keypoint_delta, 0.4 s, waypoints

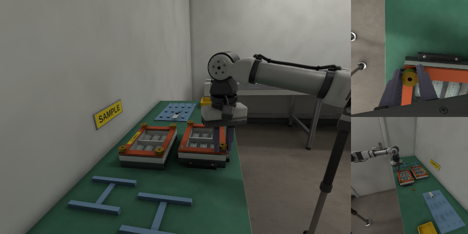R 117 278 461, 1 100 -1, -100 0 -9, 24. Base. Camera 346, -2 36 93, 100 6 0

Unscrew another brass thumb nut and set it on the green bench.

R500492500476500498524500502 B500500500
